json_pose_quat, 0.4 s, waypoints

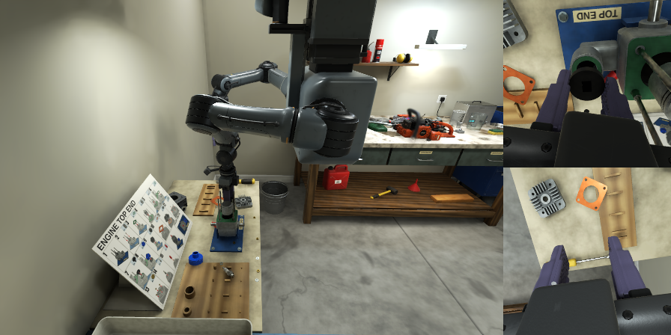R 401 -325 302, -1 26 -97, 100 0 -1, 46. L 342 -88 138, 0 0 -100, 26 97 0, 37. Base. Camera 228 833 772, 1 -89 -46, -100 -2 0
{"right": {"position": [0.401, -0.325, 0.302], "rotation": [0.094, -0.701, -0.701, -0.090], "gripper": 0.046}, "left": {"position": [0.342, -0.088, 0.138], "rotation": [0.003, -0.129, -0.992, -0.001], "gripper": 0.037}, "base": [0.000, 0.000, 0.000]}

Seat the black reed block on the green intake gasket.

{"right": {"position": [0.400, -0.325, 0.303]}, "left": {"position": [0.342, -0.089, 0.115], "rotation": [0.002, -0.129, -0.992, -0.001], "gripper": 0.031}}
